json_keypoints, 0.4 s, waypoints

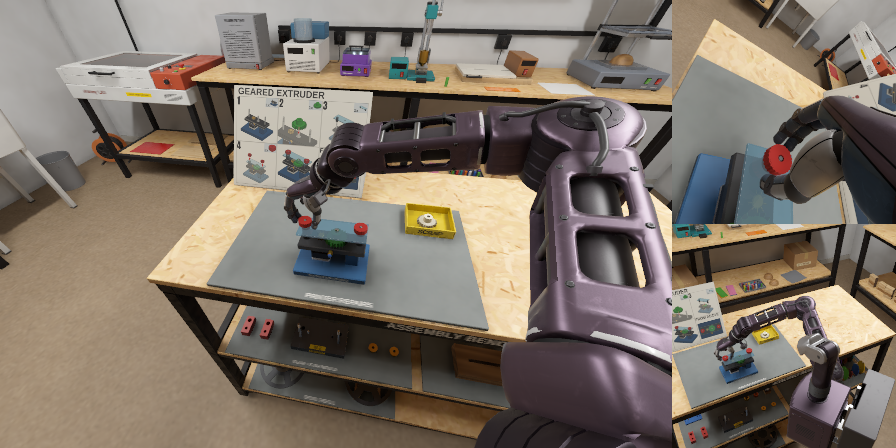R 535 -145 129, 0 -1 -100, 84 54 -1, 32, tips 12 17 104, 20 61 105, 6 62 105, -8 35 53, -18 33 49. Base. Head -24 42. Camera 127 -36 492, 68 -30 -67, -40 -92 0
{"arm": {"points": [535.4, -143.7, 248.5, 513.2, -158.8, 128.8, 556.8, -130.9, 128.3], "thumb": [12.5, 17.1, 104.1], "index": [20.2, 61.2, 104.9], "middle": [5.5, 61.8, 104.9], "ring": [-8.3, 34.7, 53.2], "little": [-18.0, 32.6, 49.0]}, "base": [0.0, 0.0, 0.000], "head": [-0.413, 0.729]}

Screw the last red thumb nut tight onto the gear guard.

{"arm": {"points": [536.2, -144.8, 248.6, 529.6, -170.4, 128.7, 542.8, -120.5, 128.4], "thumb": [12.5, 17.7, 104.1], "index": [20.2, 61.3, 104.9], "middle": [5.5, 61.6, 104.9], "ring": [-8.3, 34.2, 54.9], "little": [-17.3, 32.8, 48.8]}, "head": [-0.411, 0.730]}
